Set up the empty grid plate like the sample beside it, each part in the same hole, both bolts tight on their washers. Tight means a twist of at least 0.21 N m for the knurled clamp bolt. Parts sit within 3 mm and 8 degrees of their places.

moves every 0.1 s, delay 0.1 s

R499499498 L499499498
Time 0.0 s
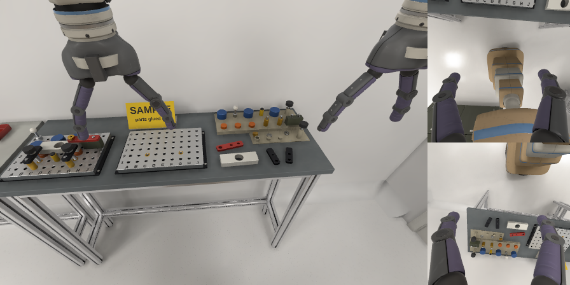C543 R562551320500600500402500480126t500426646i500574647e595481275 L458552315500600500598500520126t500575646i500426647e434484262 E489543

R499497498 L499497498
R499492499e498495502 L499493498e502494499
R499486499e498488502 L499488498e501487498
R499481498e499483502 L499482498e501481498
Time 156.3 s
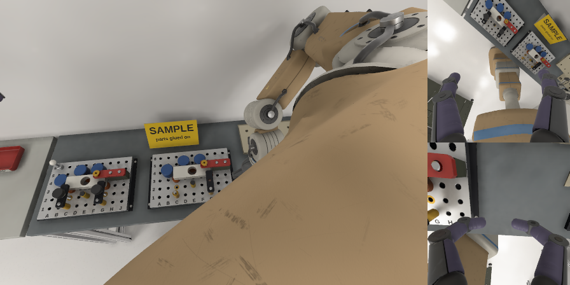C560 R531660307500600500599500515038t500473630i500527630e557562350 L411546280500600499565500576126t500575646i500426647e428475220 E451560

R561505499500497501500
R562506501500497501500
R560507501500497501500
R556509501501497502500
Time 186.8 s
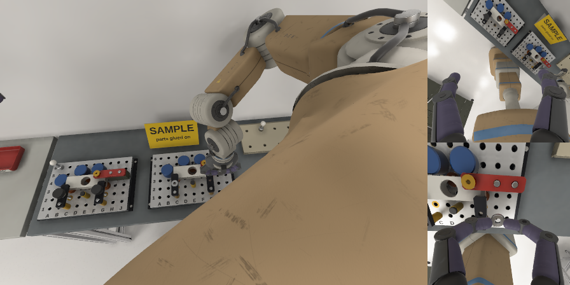C560 R499654307500600501599500512015t500482630i500514630e524563349 L411546280500600499565500576126t500575646i500426647e429475220 E451560

R491514495
R498509498
hold
hold
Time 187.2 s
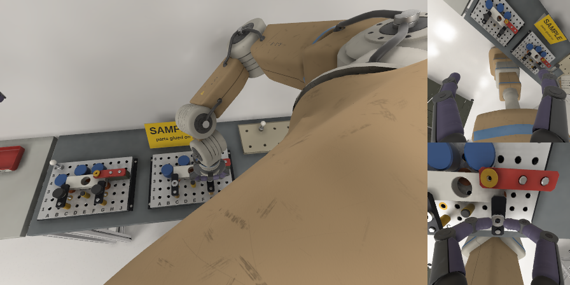C560 R493659305500600501599500511015t500482630i500514630e518566346 L411546280500600499565500576126t500575646i500426647e429475220 E451560

hold
R500499498
R500500498
R500502498
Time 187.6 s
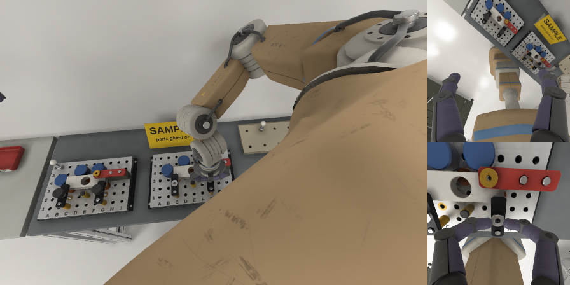C560 R493660305500600500599500511015t500482630i500514630e519567346 L411546280500600499565500576126t500575646i500426647e429475220 E451560

R500503499
R500503499
hold
R501500498
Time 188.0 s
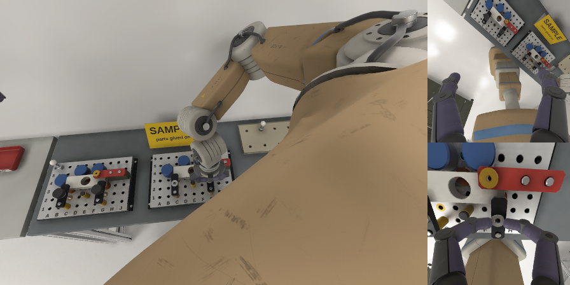C560 R493661305500600501599500511016t500482630i500514630e519567345 L411546280500600499565500576126t500575646i500426647e428475220 E451560

R500498498
hold
R500499499
R501499499
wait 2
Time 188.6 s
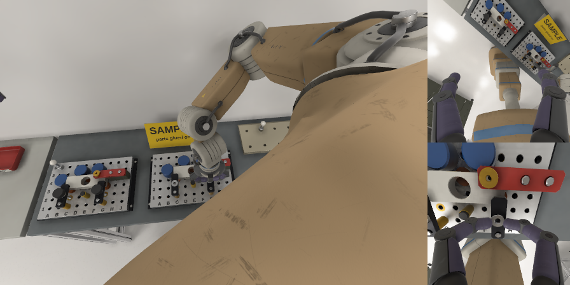C560 R493661305500600501599500511016t500482630i500514630e519567345 L411546280500600499565500576126t500575646i500426647e429475220 E451560

Rt500502499i500497499
Rt500501500i500499500
Rt500498500i500502500
Rt500496500i500504500
Rt500491500i500511500
Rt500493500
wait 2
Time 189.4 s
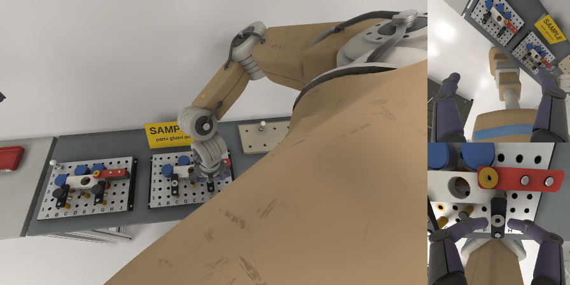C560 R493661305500600500599500511031t500475630i500522630e519567345 L411546280500600499565500576126t500575646i500426647e428475220 E451560

hold
hold
R500495498
R500490498
R500482499
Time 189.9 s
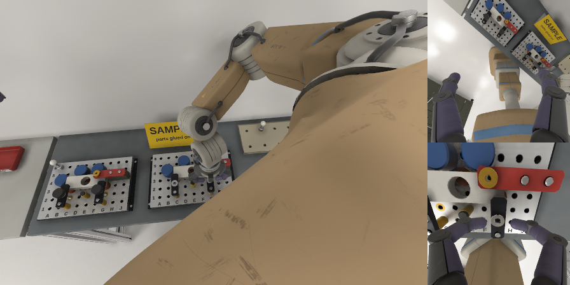C560 R493661305500600500599500511035t500474630i500525630e519567345 L411546280500600499565500576126t500575646i500426647e428475220 E451560

R500474499e490481506
R500473499e487477506
R500484499e490485503
hold
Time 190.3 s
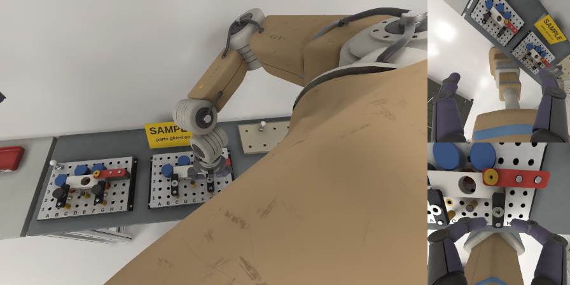C560 R493652305499600501599501511035t500474630i500525630e516561347 L411546280500600499565500576126t500575646i500426647e428475220 E451560

hold
hold
Rt500499502i500501502
Rt500490510i500511510
Rt500475516i500528516
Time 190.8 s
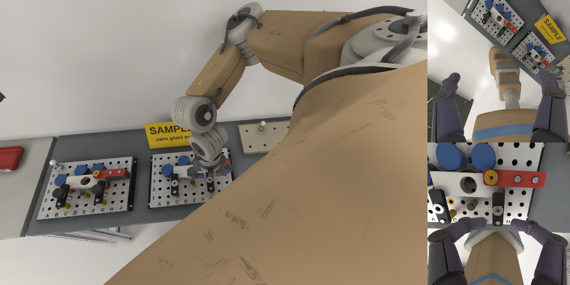C560 R493651305500600501599500511036t500473630i500526631e515560348 L411546280500600499565500576126t500575646i500426647e429475220 E451560

Rt500459514i500541514
Rt500463506i500536506
Ri500523500
Rt500491499i500509499
